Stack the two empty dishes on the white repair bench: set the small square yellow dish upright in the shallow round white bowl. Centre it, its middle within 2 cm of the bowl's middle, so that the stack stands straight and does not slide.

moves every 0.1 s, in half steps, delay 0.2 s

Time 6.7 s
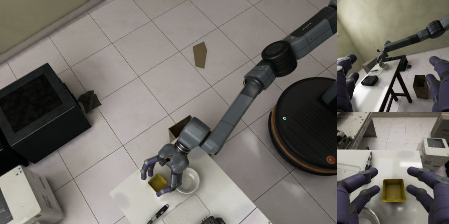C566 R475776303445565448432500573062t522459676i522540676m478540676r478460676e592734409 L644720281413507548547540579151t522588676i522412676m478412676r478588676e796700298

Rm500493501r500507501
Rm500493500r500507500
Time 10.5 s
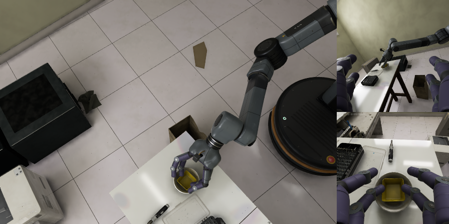C566 R503773305447565446429500570062t522459676i522540676m478528678r478472678e593756430 L644720281413507548547540579151t522588676i522412676m478412676r478588676e797700298

Rm500508500r500492500
hold
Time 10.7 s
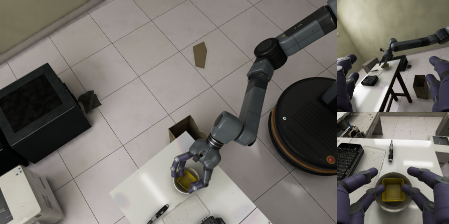C566 R503773305447566446429500570062t522459676i522540676m478528678r478472678e593756430 L644720281413507548547540579151t522588676i522412676m478412676r478588676e797700298

Rm500504499r500496499
R500500500m500500498r500500498
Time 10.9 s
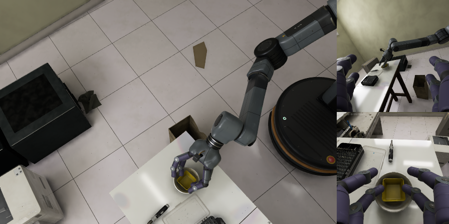C566 R503773305447566446429500570062t522459676i522540676m478532678r478468678e593756430 L644720281413507548547540579151t522588676i522412676m478412676r478588676e797700298

hold
hold
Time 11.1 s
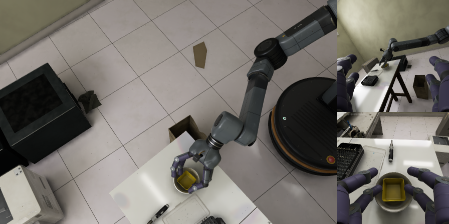C566 R503773305447566446429500570062t522459676i522540676m478535678r478465678e593756430 L644720281413507548547540579151t522588676i522412676m478412676r478588676e797700298

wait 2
R502486501t500494500i500506500m500512499r500488499
R503470503t500486500i500515500m500520499r500479499
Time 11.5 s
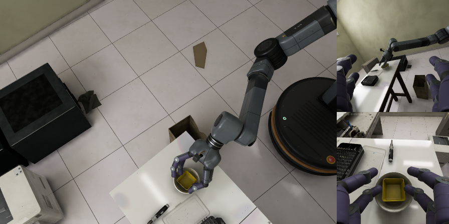C566 R503773305447566446429500570062t522459676i522540676m478534676r478466677e593756430 L644720281413507548547540579151t522588676i522412676m478412676r478588676e797700298

R509454511t500478500i500522500m500527499r500473499
R517444519t500475500i500526500m500528500r500472500
